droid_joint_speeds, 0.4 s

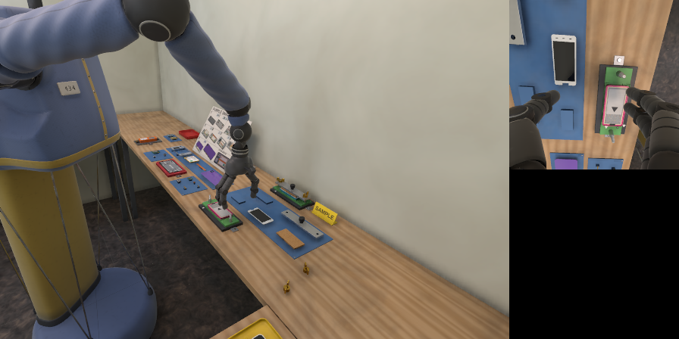R joints 107 10 -126 102 -55 10 -46, 709 37 885, -1 0 -100, -70 -71 1, 114, tips 0 -72 177, 15 65 178, -15 66 178. Torso joints 740. Base. Camera 906 -871 1422, -14 90 -41, 98 17 5

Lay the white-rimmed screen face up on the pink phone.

[-0.06, -0.08, -0.03, -0.39, -0.01, 0.16, -0.24, 0.44, 0.000, 0.024, 0.001, 0.000, -0.035, 0.000, 0.000, -0.037, 0.000, 0.000, 0.000, 0.000, 0.000]
